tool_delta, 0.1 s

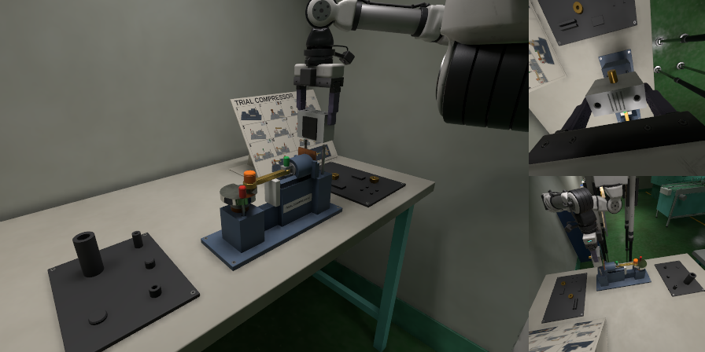R 123 135 706, 0 100 0, 65 0 -76, 84. Base. Camera 382, -1 38 93, 100 2 0

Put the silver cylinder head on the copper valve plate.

R499500503500500500488
